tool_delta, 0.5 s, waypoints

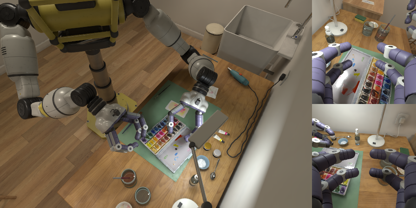R -61 842 349, 73 50 -47, -52 -5 -85, 36, tips 29 -35 213, 29 27 211, -29 27 211, -29 -27 211. L 148 901 432, -43 51 -75, -90 -18 39, 72, tips 29 49 234, 29 -49 234, -29 -49 234, -29 49 235. Camera 1085, 2 82 57, 100 -3 0

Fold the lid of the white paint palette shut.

R495484588493491507485t500509496i500495498m500495498r500505498 L425426439509492481501t500500500i500500500m500500500r500500500
